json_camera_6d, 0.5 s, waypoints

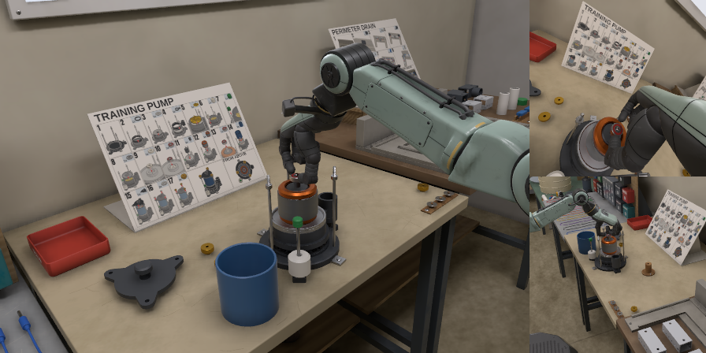R 67 4 865, -1 93 37, -37 -34 86, 20, tips 22 29 130, 23 82 131, 8 53 83, -13 50 73. Base. Camera 516, -6 -91 -40
{"arm": {"position": [0.067, 0.004, 0.865], "rotation": [-0.930, 0.129, -0.345, -0.369, -0.342, 0.864], "gripper": 0.020, "thumb": [0.022, 0.029, 0.130], "index": [0.023, 0.082, 0.131], "middle": [0.008, 0.053, 0.083], "ring": [-0.013, 0.050, 0.073]}, "base": [0.000, 0.000, 0.000]}

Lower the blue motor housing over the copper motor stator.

{"arm": {"position": [0.060, -0.043, 0.838], "rotation": [-0.930, 0.129, -0.345, -0.369, -0.342, 0.864], "gripper": 0.018, "thumb": [0.023, 0.031, 0.129], "index": [0.023, 0.082, 0.130], "middle": [0.008, 0.052, 0.089], "ring": [-0.013, 0.048, 0.080]}, "base": [0.000, 0.000, 0.000]}
